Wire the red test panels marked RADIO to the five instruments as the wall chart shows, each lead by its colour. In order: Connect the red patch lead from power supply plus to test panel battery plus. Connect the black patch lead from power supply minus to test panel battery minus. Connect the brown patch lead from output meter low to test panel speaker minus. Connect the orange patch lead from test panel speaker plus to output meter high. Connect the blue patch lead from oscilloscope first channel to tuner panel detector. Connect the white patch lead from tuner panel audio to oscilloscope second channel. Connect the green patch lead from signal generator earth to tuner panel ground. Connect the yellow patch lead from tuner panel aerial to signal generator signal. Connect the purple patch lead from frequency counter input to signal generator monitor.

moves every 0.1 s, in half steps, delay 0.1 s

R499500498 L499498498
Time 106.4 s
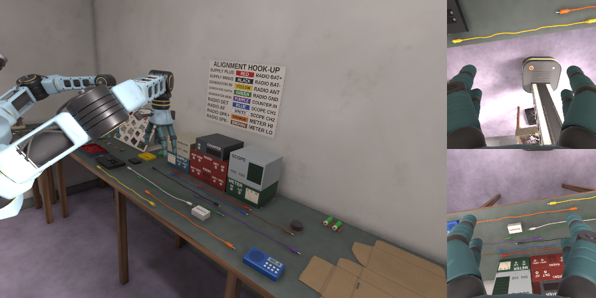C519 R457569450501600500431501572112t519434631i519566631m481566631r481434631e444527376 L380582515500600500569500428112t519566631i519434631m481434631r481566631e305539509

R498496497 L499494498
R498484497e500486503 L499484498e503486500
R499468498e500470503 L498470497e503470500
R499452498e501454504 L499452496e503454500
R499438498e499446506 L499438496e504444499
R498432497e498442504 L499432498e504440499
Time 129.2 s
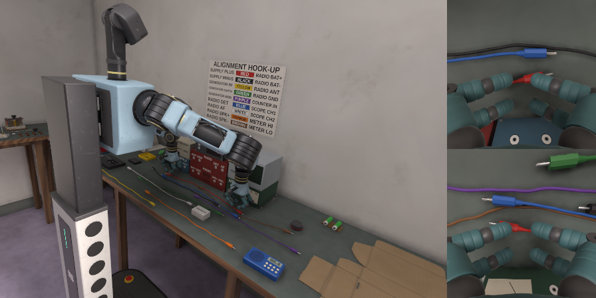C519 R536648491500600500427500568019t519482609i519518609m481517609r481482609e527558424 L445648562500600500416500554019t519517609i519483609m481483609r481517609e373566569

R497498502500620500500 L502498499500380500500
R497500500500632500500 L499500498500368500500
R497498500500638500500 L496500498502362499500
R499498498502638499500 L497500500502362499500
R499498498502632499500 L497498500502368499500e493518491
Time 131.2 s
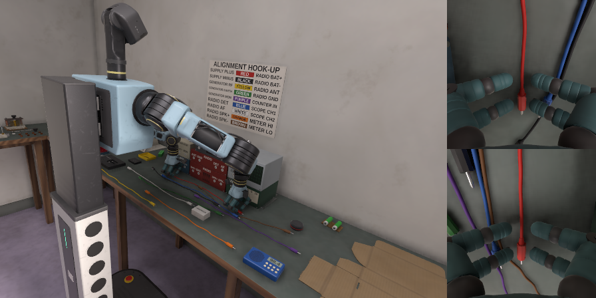C519 R535655491500600500575500566019t519482609i519518609m481517609r481482609e526562425 L445654561500600500457500410019t519517609i519483609m481483609r481517609e373576563

R497518500 L497518500
hold
hold
Lt500501501r500501501
Li500499501m500499501
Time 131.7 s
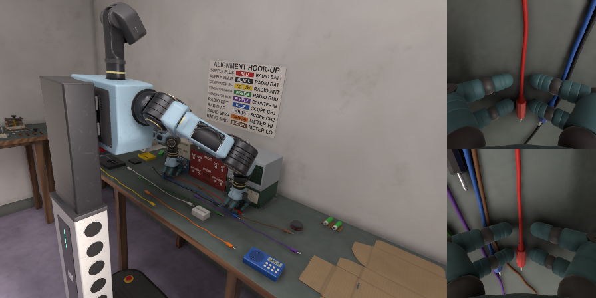C519 R535656491500600500575500566019t519483608i519517608m481517608r481483608e526563425 L445656561500600500458500409018t519517608i519483608m481483608r481517608e373576563

Rt500500501
Rt500504501i500496501m500496501r500504501 Lt500496501i500504501m500504501r500496501
hold
Rt500504501i500496501m500496501r500504501 Lt500496501
Rt500504501i500496501m500496501r500504501 Lt500496501i500504501m500504501r500496501
Rt500504501i500496501m500496501r500504501 Lt500496501i500504501m500504501r500496501
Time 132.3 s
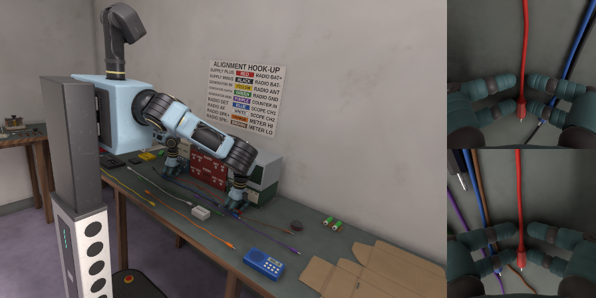C519 R535656491500600500575500566009t519488608i519513608m481513608r481487608e526563425 L445656561500600500458500409009t519512608i519487608m481487608r481513608e373576563

Rt500504501i500496501m500501501r500499501 Lt500496501i500504501m500499501r500501501
Rt500504501i500496501 Lt500496501i500504501
Rt500504501i500496501 Lt500495500i500505500
Rt500504501i500496501
Rt500504501i500496501 Lt500495500i500505500
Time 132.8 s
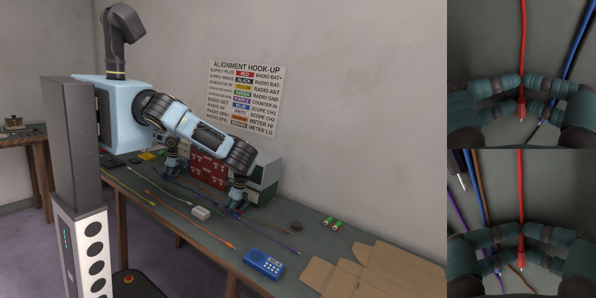C519 R535656491500600500575500566000t519493608i519508608m481513608r481487608e526563425 L445656561500600500458500409000t519507609i519492609m481487609r481513608e373576563

Rt500501500i500498500m500499500r500502500 Lt500499499i500503499m500503499r500497499
Rt500504497i500493495m500492496r500508496 Lt500495496i500508494m500509495r500491495
Rt500507493i500488490m500487491r500513491 Lt500492493i500513489m500514490r500486490
Rt500509493i500486489m500486490r500514490 Lt500491493i500514489m500514490r500486490
R498500497t500508494i500487490 L499500498
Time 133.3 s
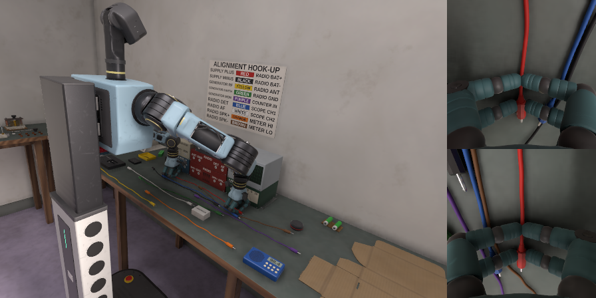C519 R535656491500600500575500566000t519495607i519506607m481511607r481489607e526563425 L445656561500600500458500409000t519505608i519494607m481489607r481510607e373576563

R498486497i500488491m500488492r500512492 L499486498r500488491
R498468497 L499468498
R498450497 L497450500
R498446497 L496446498
R497452500 L496454498
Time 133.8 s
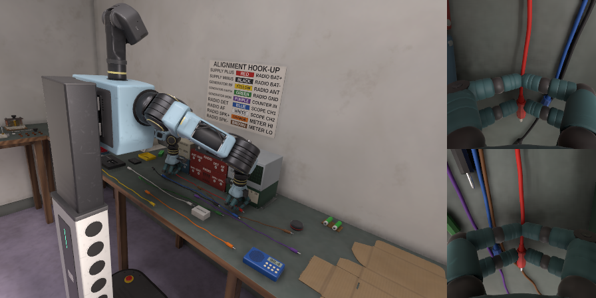C519 R535650491500600500575500566000t519495607i519506607m481511607r481489607e526560423 L445650561500600500458500409000t519505608i519494607m481489608r481510607e371574564

R497466500 L497468500e500484510
hold
hold
L499498498
hold
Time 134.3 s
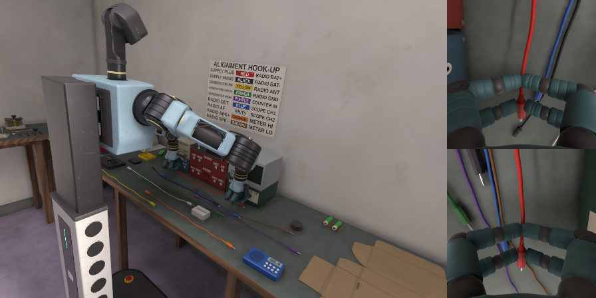C519 R535646491500600500575500566000t519495607i519506607m481511607r481489607e527558422 L445646561500600500458500409000t519505608i519494607m481489608r481510607e371572565

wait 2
R494482499500496500500t500509493i500486488m500486489r500514489 L496484498500506500500t500491492i500514488m500515488r500486489
R490462500499490498500 L494464495500512500500
R484436499499482498500r500515488 L488438491500520500500t500490492r500485488
R476418501499474498500m500485488 L484420489500526500500i500514488
R462402504500466500500 L479404489500532500500
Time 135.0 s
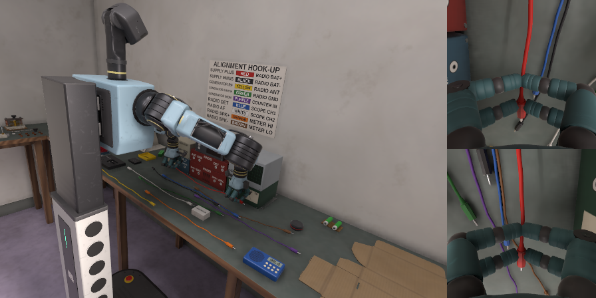C519 R534639491500600500571500571000t519495607i519506607m481511607r481489607e527555419 L444639560500600500451500413000t519505608i519494607m481489608r481510607e369569567

R447396510500460500500 L474394490501538502500
R429402522498456501500 L467402490501544502500
R413416535497454500500 L464416493500548503500
R397432547497454500500e512502554 L459434496500548503500
R389444553497454500500 L459444499500548503500
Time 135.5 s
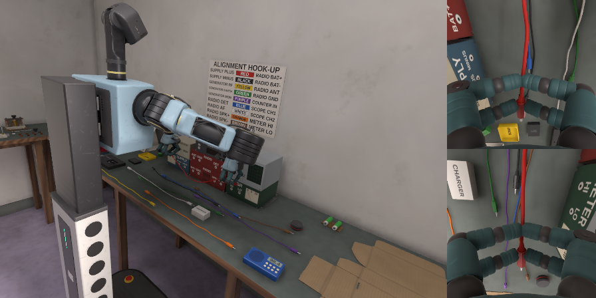C519 R519618496501600500544500590000t519495607i519506607m481510607r481489607e529552421 L438618558500600501426501433000t519505608i519494607m481489608r481510607e362561571

R386452555497454500500 L457450500500546503500e463464508
R384454557500454500500 L457454500500546503500
R383454555500454500500 L456454499501546502500m500515488
R383456555500454500500 L457456500501546502500
R386456555500454500500i500486488 L459456499501546502500
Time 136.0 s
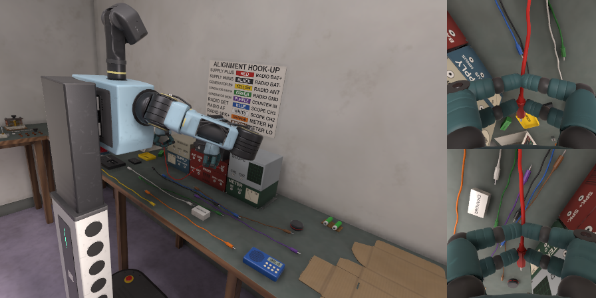C519 R497609507502600499516500599000t519495607i519506607m481510607r481489607e529555441 L430609558500600502409501458000t519505607i519494607m481489608r481510607e354554571

R386460555500454500500 L459460499500546503500
R390468557500454500500 L461468502501546502500
R396480558500454500500 L465480504501548502500
R407498559500454500500e456500600 L472498509501548502500
R417516559503452500500 L478516514501548502500
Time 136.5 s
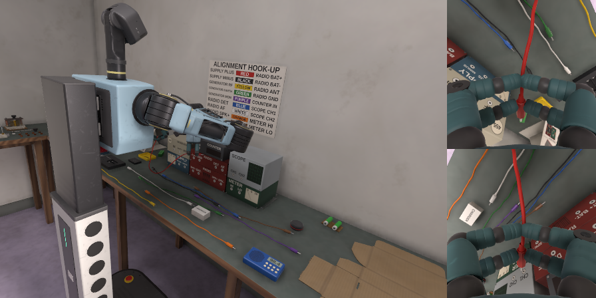C519 R474603519503600499482501598000t519495607i519506607m481510607r481489607e522557465 L422602559501600503400501491000t519505607i519494607m481489608r481510607e346550570

R431540561503452500500 L486540518501546502500
R444560561503452500500 L493560523501546502500
R457582561503454500500 L499580528500546500500
R468598563503454500500 L506596534500546500500
R475610562503456500500 L509606534502546499500
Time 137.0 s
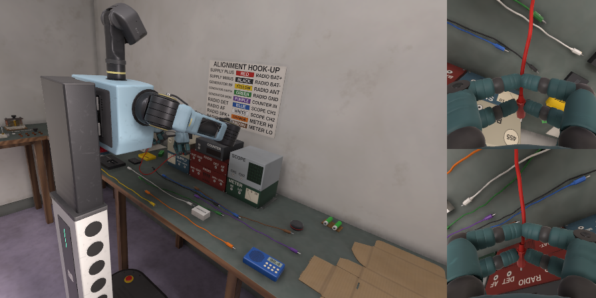C519 R460615534504600500447502585000t519495607i519506607m481510607r481489607e511560478 L420616565501600503404500529000t519505607i519494607m481489608r481510607e344553569

R482614562503456500500 L511608534502546499500
R497616561504460502500 L512602531503542498500e523526500
R508612559506464501500 L514590527503536498500
R522598554506470501500 L512572521503528498500
R527584545504478499500 L511552514502522499500
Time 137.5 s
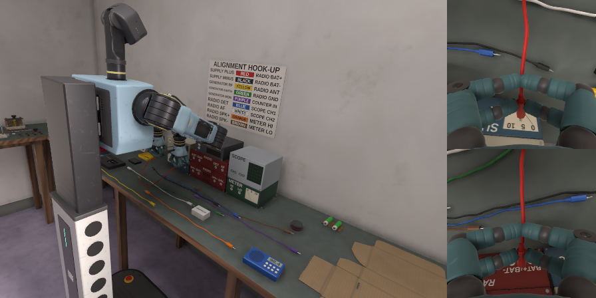C519 R458637547503600501427501568000t519495607i519506607m481511607r481490607e499567484 L422635572502600503415500553000t519505607i519494607m481489608r481510607e348558568

R529562534503484500500 L507536509502516499500
R523546523503490500500 L506524505502510499500
R517526512 L504514502502506499500
R511514504
hold
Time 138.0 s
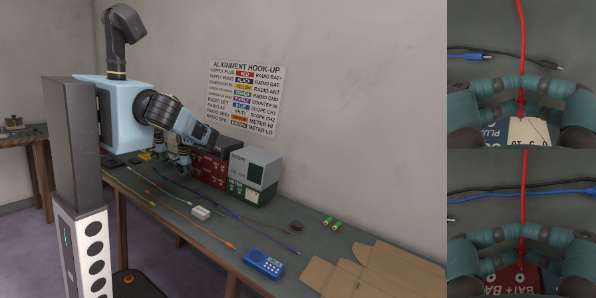C519 R463648553503600502420501561000t519495607i519506607m481511607r481490607e494570486 L424642574503600503421501562000t519505607i519494607m481489608r481510607e350560568

Lm500516487
hold
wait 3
R502500496 L502498496i500515488
hold
hold
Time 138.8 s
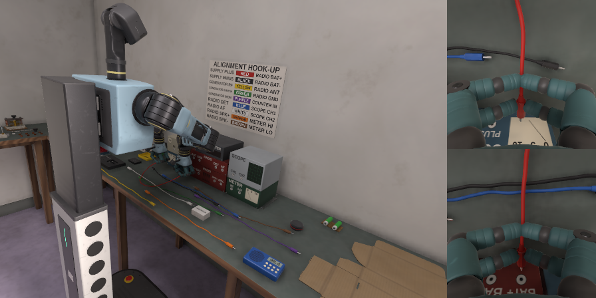C519 R463648553503600503421500561000t519495607i519506607m481511607r481490607e495570486 L424642574503600503421501562000t519505607i519494608m481489608r481510607e350561568

R502498496
L500498497
Li500515487
hold
hold
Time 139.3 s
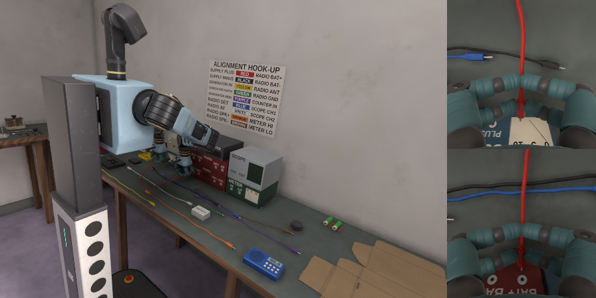C519 R463648553503600503421500561000t519495607i519506607m481511607r481490607e495570486 L424642574503600503421501562000t519505607i519494608m481489608r481510607e351561568

hold
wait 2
R504492505
R509488511
R512488516
R511494514
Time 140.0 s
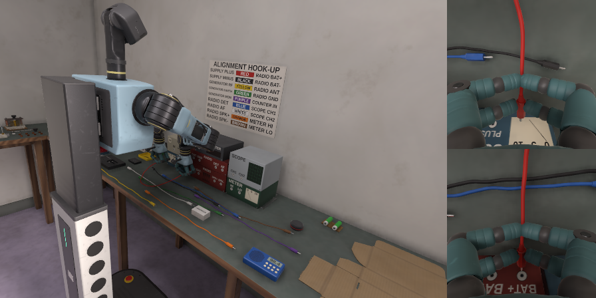C519 R465647555503600503421500561000t519495607i519506607m481511607r481490607e494569486 L424642574503600503421501562000t519505607i519494608m481489608r481510607e351561568

R510500513
R509504511
R509502508
R509500505
hold
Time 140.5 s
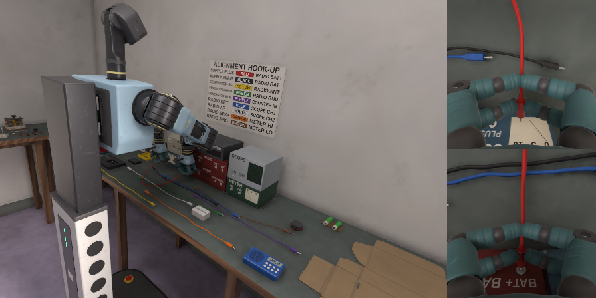C519 R466647557503600503421500561000t519495607i519506607m481511607r481490607e492569488 L424642574503600503421501562000t519504607i519494608m481489608r481510607e351561568

hold
hold
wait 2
R509498508
R514498515
R516498518
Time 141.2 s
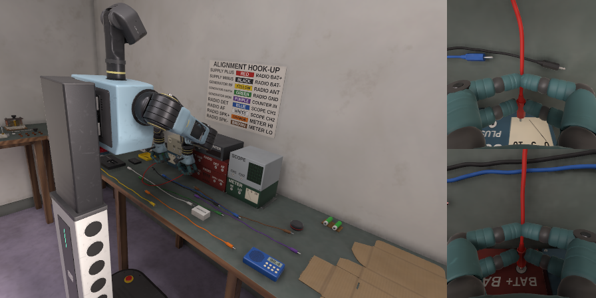C519 R467647558503600503420500561000t519495607i519506607m481511607r481490607e492569488 L424642573503600503421501562000t519504607i519494608m481489608r481510607e351561568

R518498517
R517500515
hold
R504500502
R501500494
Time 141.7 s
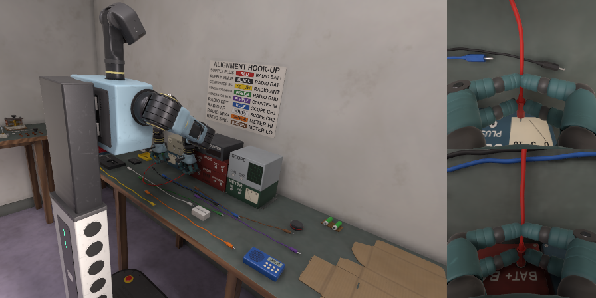C519 R468647560503600504421500561000t519495607i519506607m481510607r481489607e490569489 L424642573503600503421501562000t519504607i519494608m481489608r481510607e351561568

R499500493
hold
R499500496500498500500
hold
hold
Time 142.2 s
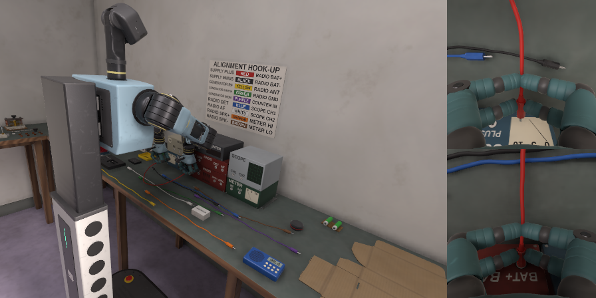C519 R468647559503600504420500560000t519495607i519506607m481510607r481489607e492569488 L424642574503600503421501562000t519504607i519494608m481489608r481510607e351561568

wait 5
Rt500507494i500488490m500487490r500513490
Rt500500498i500497496m500494496r500506496
Rt500491501i500507500m500504500r500497500
Rt500488502i500512502m500507502r500493502
Rt500488503i500513503m500508502r500493502
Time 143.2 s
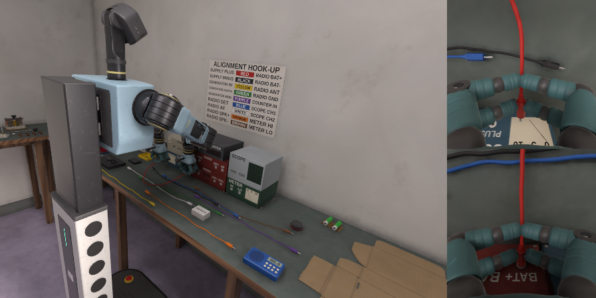C519 R468647559503600504420500560001t519491607i519508607m481512608r481488607e492569488 L424642574503600503421501562000t519504607i519494608m481489608r481510607e351561568

Ri500509502r500493502
Rt500498501i500503501m500503501r500497501
Rm500501500r500499500
R501490494m500499500r500501500e505490504
R498476491
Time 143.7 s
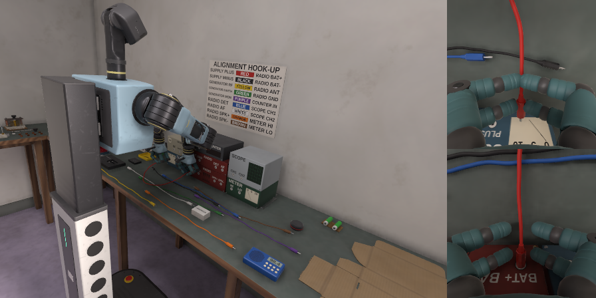C519 R468647559503600504420500560020t519482610i519518609m481518609r481481609e492568488 L424642574503600503421501562000t519504607i519494608m481489608r481510607e351561568

R498460481500504500500 L505498494
R500452467498512501500 L516498488
R510452447497522502500 L533500480
R522458430497532502500 L548500473503500500500
R528466418497540502500 L556504472
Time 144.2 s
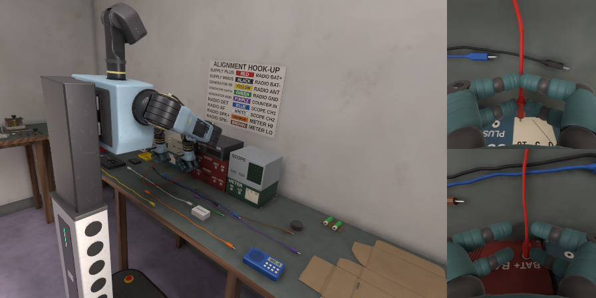C519 R469639552503600503427500568019t519482610i519518609m481518609r481482609e502566484 L428642571503600503421500562000t519504607i519494608m481489608r481510607e354562569

R531470413495542504500 L557508476
R528474415495540504500 L550514486
R524476423495536504500t500500499 L538522501500500500500
R518482435497530502500 L527524509
R512486450497524502500e530494464 L517524512
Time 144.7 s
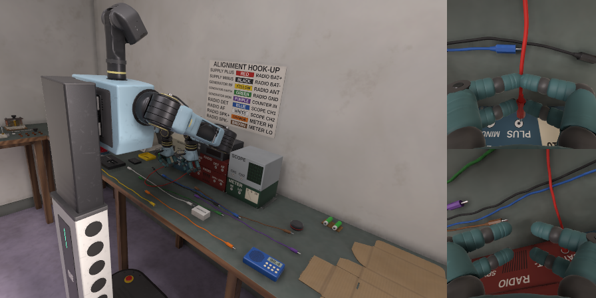C519 R474634537501600501446500584019t519482609i519518609m481517609r481482609e514565471 L438645569502600504421500562000t519504607i519494608m481489608r481510607e364566569

R507492467498516501500 L510516510
R504496482
hold
hold
hold
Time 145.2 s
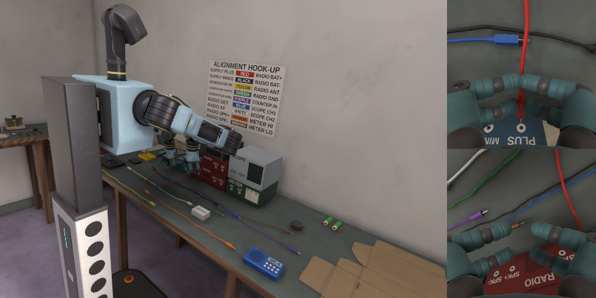C519 R475633532500600500454500589019t519482609i519518609m481517609r481482609e516565468 L439648571503600504421500562000t519504607i519494608m481489608r481510607e366567568

L504496505
L509494511
R500498497 L511494514
L511498514
L510502513
L510504513
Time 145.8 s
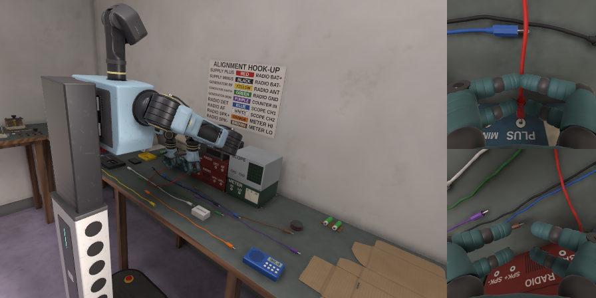C519 R475632531500600500454500589019t519482609i519518609m481517609r481482609e516565468 L441647574503600504421500562000t519504607i519494608m481489608r481510607e368567568

L509504511
L508500507
L505498504
hold
hold
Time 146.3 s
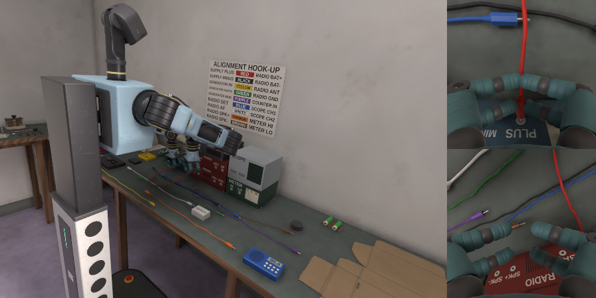C519 R475632531500600500454500589019t519482609i519518609m481517609r481482609e516565468 L443648575503600504421500562000t519504607i519494608m481489608r481510607e369568568

L507498509
L512498516
L515498519
L515498519
L515498519
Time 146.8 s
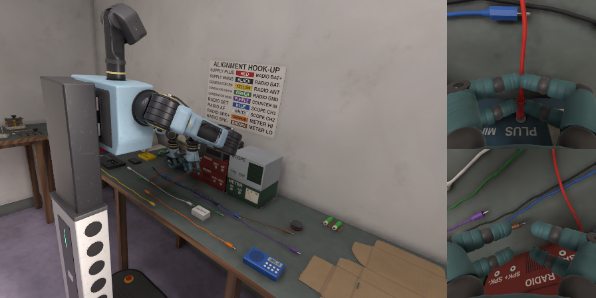C519 R475632531501600500454500589019t519482609i519518609m481517609r481482609e516565468 L444648577503600504421500562000t519504607i519494608m481489608r481510607e371568568

L512498516
L502500503
L498498497
L496500495
hold
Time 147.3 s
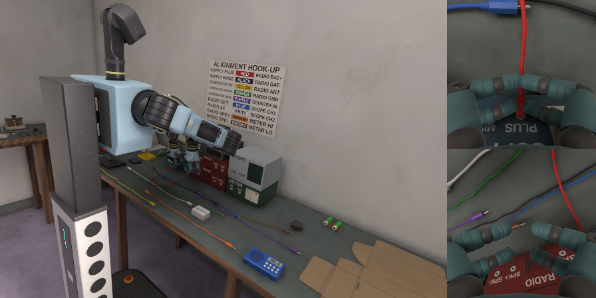C519 R475632531500600500454500589019t519482609i519518609m481517609r481482609e516565468 L444648577503600504421500562000t519504607i519494608m481489608r481510607e371568568

hold
hold
L499498498500500500500
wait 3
Lt500492494i500514488m500515488r500486490
Lt500499497i500506493m500509493r500493495
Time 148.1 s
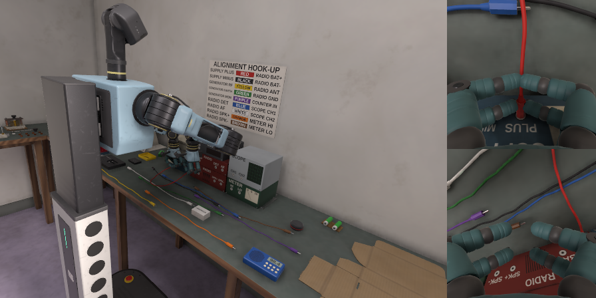C519 R475632531500600500454500589019t519482609i519518609m481517609r481482609e516565468 L444648577503600504421500562000t519504607i519494608m481489608r481510607e370568568

Lt500508501i500495499m500499499r500503500
Lt500512502i500489501m500494501r500508502
Lt500513503i500488501m500494500r500508502
Lm500494500r500508502
Lt500503501i500496501m500497500r500503501
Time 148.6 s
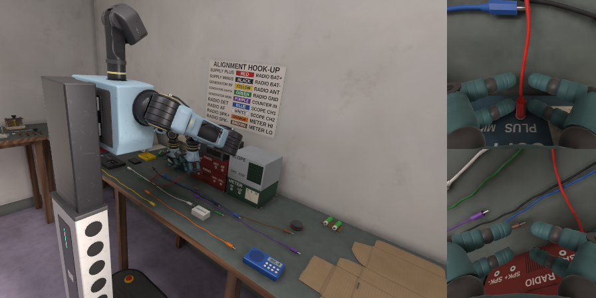C519 R475632531500600500454500589019t519482609i519518609m481517609r481482609e516565468 L444648577503600504421500562019t519518609i519483609m481483609r481517609e370568568

Li500499500m500499500
L499492496r500499500
L497480492
R502500496500502500500 L491466489500496500500
R508500491500508500500 L481458485498488501500
R517502482500518500500 L473460481498478501500
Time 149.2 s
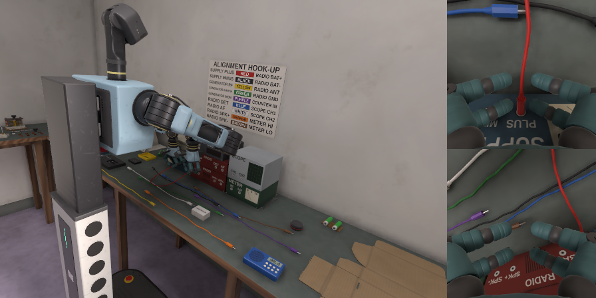C519 R476632531500600500454500589019t519482609i519518609m481517609r481482609e517565467 L443644576503600504421500561020t519518609i519482609m481482609r481518609e368566569

R525502473500528500500 L464470480498468501500
R533502467500534500500 L460480478498460501500
R536502465500538500500 L457486477498456501500
R537504463500538500500 L454488477498454501500
R537504463500540500500 L454488477498454501500
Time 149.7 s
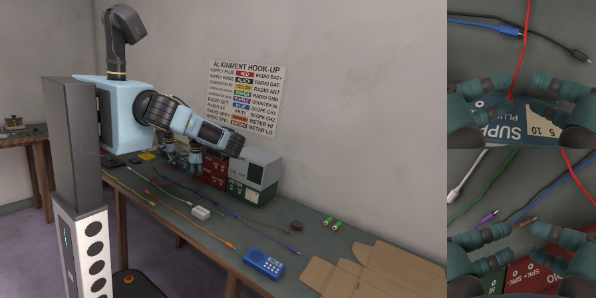C519 R481633526500600500474500597019t519482609i519518609m481517609r481482609e520565460 L435639572502600504408500539020t519518609i519482609m481482609r481518609e360565569

R537504463500540500500 L456488479498454501500
R537504463500540500500 L457488480497454500500
R537504463500538500500 L459490483497454500500
R537504463499538498500 L463492488497454500500
R537504463497540500500 L468494494498454501500
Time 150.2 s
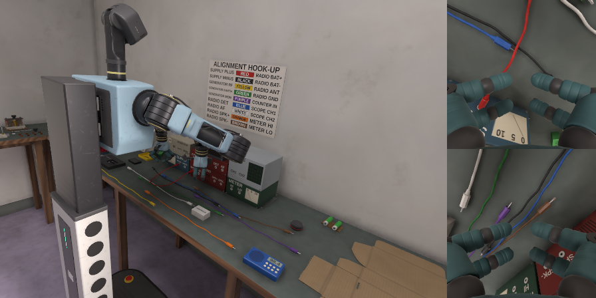C519 R490634518500600500505500600019t519482609i519518609m481517609r481482609e524565450 L426637568501600503400500503020t519518609i519482609m481482609r481518609e351564567

R537504463499540498500 L473496501498454501500
R537504463500540500500 L476498508497454500500
R537504463500538500500 L479498512497454500500
R537504463500538500500 L481498515497454500500e487490500
R537502463500538500500 L483498513499454498500
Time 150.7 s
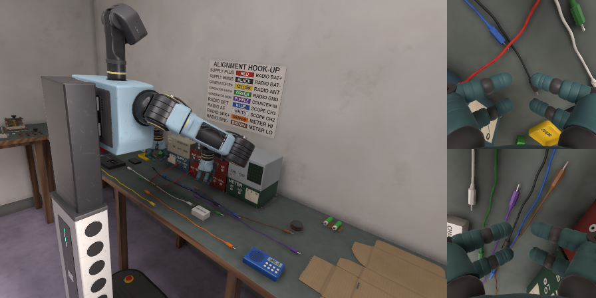C519 R497635511500600500531500595019t519482609i519518609m481517609r481482609e526564441 L421636569500600501404500472020t519518609i519482609m481482609r481518609e347562566

R537506463500540500500e508486461 L484502515499454498500
R536514465500538500500 L483510513500456500500
R533528467500536500500 L484524512500460500500
R526548472500528500500 L487546510500468500500
R518560481500520500500 L491558507500476500500
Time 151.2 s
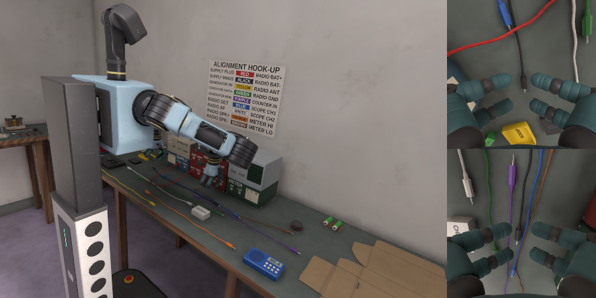C519 R505638504500600500556500583019t519482609i519518609m481517609r481482609e526563433 L418639573500600500417500444020t519518609i519482609m481482609r481518609e345563566

R510558487 L494556505
R502544493500506500500 L496542501
R500524497 L497524500
hold
hold
